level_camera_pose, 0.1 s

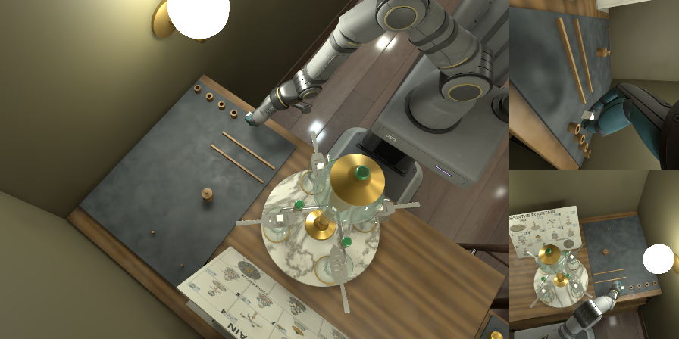R -14 968 521, -46 79 40, -66 0 -76, 6, tips 13 25 104, 13 49 106, 6 38 54. Base. Camera 1044, 0 94 34, 100 0 0
R496742380454579540434500424006t500500500i500500500m500500500 B500500500

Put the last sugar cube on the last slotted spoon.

R503731378462579549421500439000t501507498i501493498m500499501
